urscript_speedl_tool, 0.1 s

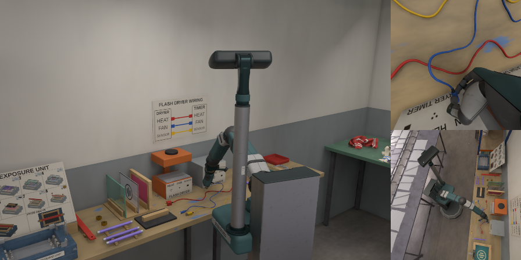R 99 887 2075, 17 46 87, -48 81 -34, 2, tips 18 34 106, 18 57 108, 6 46 62. Base. Camera 936, 0 26 97, 100 -1 0

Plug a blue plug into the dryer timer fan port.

speedl(in_tool([-0.021, 0.003, 0.004, -0.37, 0.33, -0.11]), a=5)
rq_move(255)
set_thumb([0.000, 0.000, 0.000])
set_index([0.000, 0.000, 0.000])
set_middle([0.000, 0.000, 0.000])
set_base([0.000, 0.000, 0.00])
